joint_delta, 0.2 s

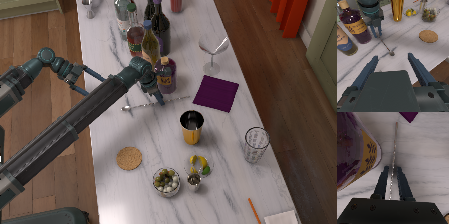R joints -36 211 217 -10 -78 -143, 781 321 18, 26 -1 -96, 0 -100 1, 22. L joints 41 3 26 54 -74 -79, 546 356 114, 72 -41 -56, -49 -87 0, 80. Torso joints 670. Camera 691 -594 1343, 7 54 -84, 98 -20 -5

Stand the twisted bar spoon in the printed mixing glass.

L499500500499500501500 T497
